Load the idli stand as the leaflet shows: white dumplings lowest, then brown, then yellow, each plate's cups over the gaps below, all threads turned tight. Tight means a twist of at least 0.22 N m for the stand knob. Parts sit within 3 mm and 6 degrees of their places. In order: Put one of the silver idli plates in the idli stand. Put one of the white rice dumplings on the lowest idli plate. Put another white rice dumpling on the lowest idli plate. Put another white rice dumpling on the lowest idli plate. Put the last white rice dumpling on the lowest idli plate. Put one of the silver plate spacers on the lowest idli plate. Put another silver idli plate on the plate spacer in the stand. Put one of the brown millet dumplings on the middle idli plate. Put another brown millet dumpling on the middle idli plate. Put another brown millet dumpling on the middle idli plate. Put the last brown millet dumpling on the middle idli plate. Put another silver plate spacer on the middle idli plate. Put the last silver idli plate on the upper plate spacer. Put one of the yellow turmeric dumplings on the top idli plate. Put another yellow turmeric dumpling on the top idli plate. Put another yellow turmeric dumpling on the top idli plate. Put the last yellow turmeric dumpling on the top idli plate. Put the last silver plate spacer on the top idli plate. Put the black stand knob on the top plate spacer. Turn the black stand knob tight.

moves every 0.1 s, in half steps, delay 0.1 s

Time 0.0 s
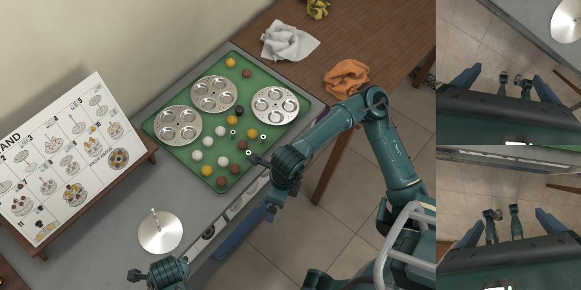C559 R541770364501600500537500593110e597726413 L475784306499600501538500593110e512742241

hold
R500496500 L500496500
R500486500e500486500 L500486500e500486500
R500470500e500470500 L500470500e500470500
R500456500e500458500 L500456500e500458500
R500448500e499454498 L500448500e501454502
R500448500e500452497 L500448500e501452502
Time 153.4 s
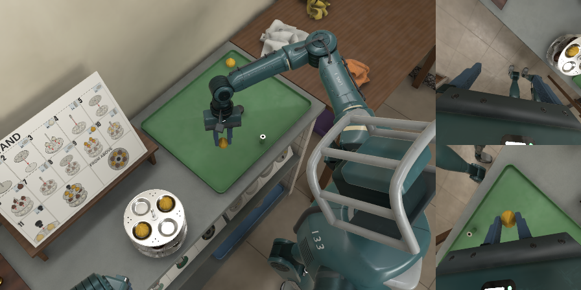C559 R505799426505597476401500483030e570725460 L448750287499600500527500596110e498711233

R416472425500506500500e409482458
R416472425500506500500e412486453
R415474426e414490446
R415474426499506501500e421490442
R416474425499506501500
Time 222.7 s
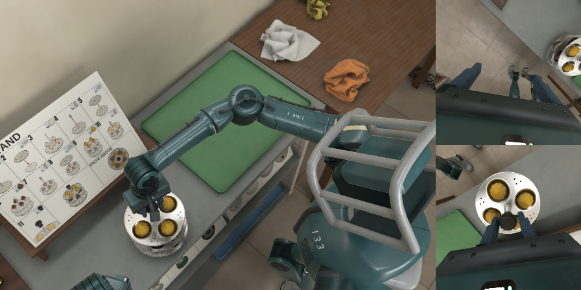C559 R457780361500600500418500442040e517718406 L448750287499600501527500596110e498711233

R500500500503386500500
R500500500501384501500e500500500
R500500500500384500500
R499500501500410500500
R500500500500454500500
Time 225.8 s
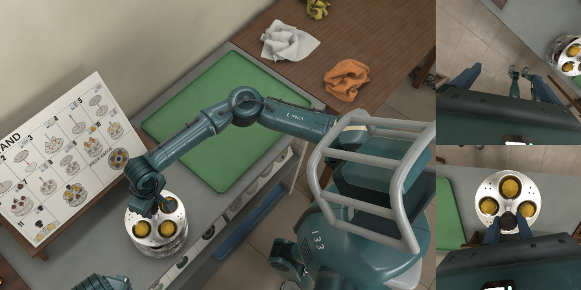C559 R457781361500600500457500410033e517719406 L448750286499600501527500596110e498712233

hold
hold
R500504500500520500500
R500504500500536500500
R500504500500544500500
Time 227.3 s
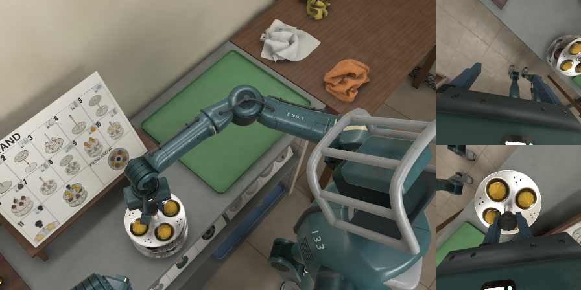C559 R457781361500600500406500467033e517718406 L448750287499600501527500596110e498711233

R500502500
R500502500500502500516
hold
hold
hold
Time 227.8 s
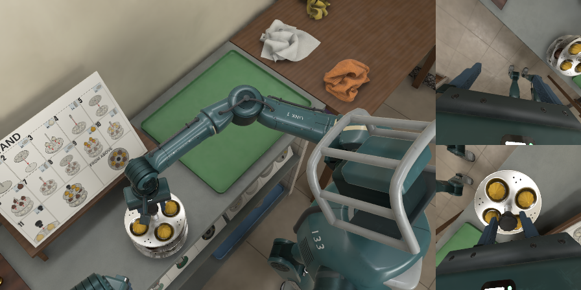C559 R457781361500600500405500469048e517718406 L448750287499600501527500596110e498711233

R500496500
R500472500
R503446503
R523428514e516456523
R547428528e529450550
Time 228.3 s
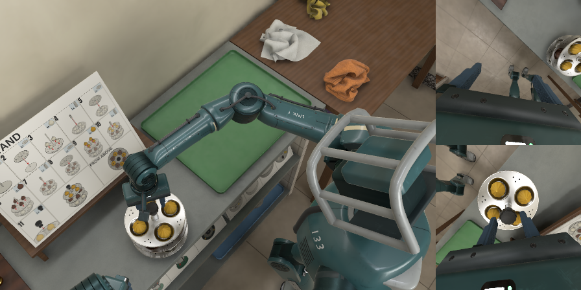C559 R458774361500600499405500469048e518716406 L448750286499600501527500596110e498711233

R571450546e543458577
R586476557e553474592
R593492562e560484594
R595494560e563490588
R584494551e559492571
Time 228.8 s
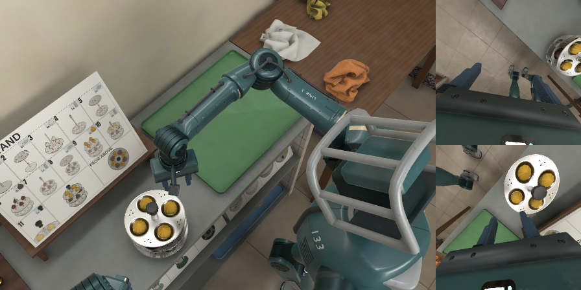C559 R477765375499600500405499469048e529707426 L448750287499600501527500596110e498712233

R566496540e547496552
R538500525
hold
hold
hold
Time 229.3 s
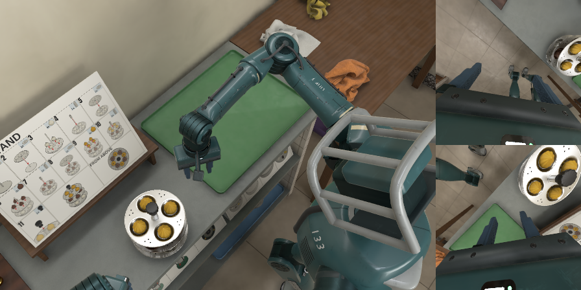C559 R489764382499600499405499469048e539706438 L448750287499600501527500596110e498711233

R500500500
hold
hold
hold
hold
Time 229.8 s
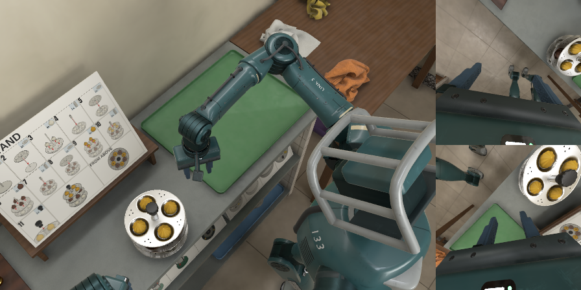C559 R488764382500600500405500469048e539706438 L448750287499600501527500596110e498711233

hold
hold
hold
hold
hold
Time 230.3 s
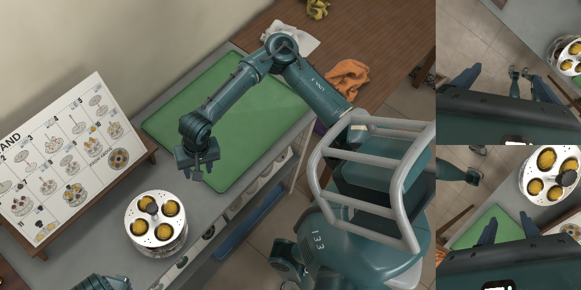C559 R488764382500600500405500469048e539706438 L448750287499600501527500596110e498711233

done
